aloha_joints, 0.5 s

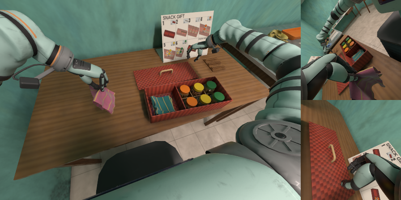R joints 61 82 -55 74 131 -62 -21, 570 -444 152, 0 -1 -100, 82 57 -1, 30, tips 13 18 105, 18 61 106, 3 60 106. L joints 71 54 -38 119 128 -94 13, 390 68 253, 0 0 -100, 4 100 0, 0, tips 13 -31 106, 19 -41 105, 4 -40 106. Torso joints 235. Base. Head -17 52. Camera 134 -23 543, 48 -18 -86, -29 -96 4
[1.232, 0.934, -0.662, 2.081, 2.242, -1.633, 0.232, 0.00, 0.013, -0.031, 0.106, 0.019, -0.041, 0.105, 0.004, -0.040, 0.106, 1.057, 1.432, -0.968, 1.284, 2.283, -1.087, -0.363, 0.38, 0.013, 0.018, 0.105, 0.018, 0.061, 0.106, 0.003, 0.060, 0.106, 0.235, 0.000, 0.000, 0.000, -0.300, 0.902]

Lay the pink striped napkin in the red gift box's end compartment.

[1.230, 0.933, -0.663, 2.080, 2.240, -1.633, 0.231, 0.00, 0.014, -0.051, 0.099, 0.016, -0.030, 0.101, 0.004, -0.035, 0.103, 1.101, 1.436, -1.027, 1.407, 2.192, -1.012, -0.241, 0.38, 0.013, 0.017, 0.105, 0.018, 0.061, 0.106, 0.003, 0.061, 0.106, 0.235, 0.000, -0.037, 0.000, -0.299, 0.902]
